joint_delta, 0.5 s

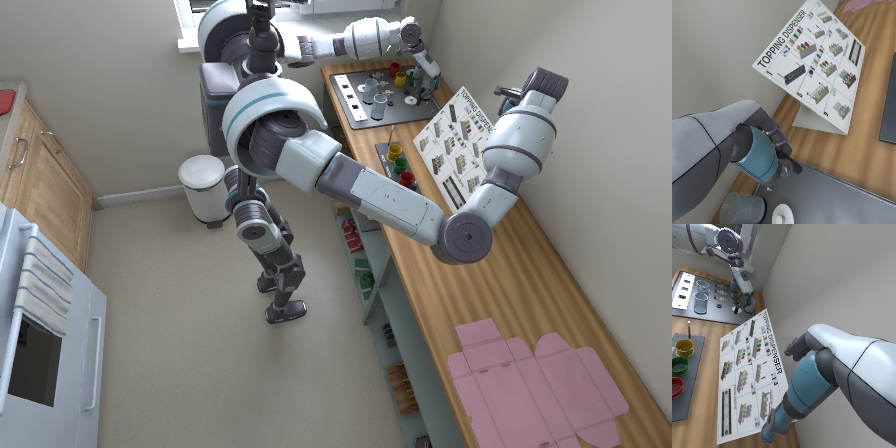R joints 79 48 -53 97 84 -77 -8, 723 -194 1230, 1 0 -100, 64 77 0, 119, tips 21 -14 152, 30 130 154, 6 130 155. L joints 49 41 -30 88 68 -73 -25, 750 286 1004, 1 1 -100, -68 73 0, 8, tips 21 -43 153, 30 -71 154, 6 -72 154. Torso joints 562. Base. Camera -134 -870 2012, 24 51 -83, 94 -34 7

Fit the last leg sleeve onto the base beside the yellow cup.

R500500500500499500500500t500500500i500500500 L443539508702489469629492t503484495i500510497m500506497 B500500500
